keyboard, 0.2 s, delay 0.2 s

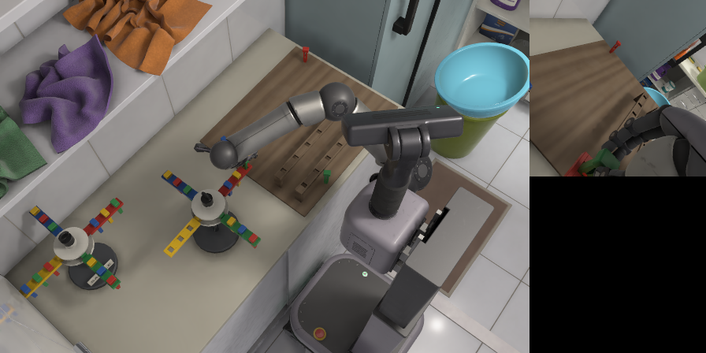R -106 1281 743, -7 100 2, 58 2 81, 11, tips 12 27 104, 19 51 105, 5 51 105, -8 36 47. Base. Camera 2282, -3 88 47, 100 4 0

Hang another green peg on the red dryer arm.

> f7 x11 thumb 0 -1 0
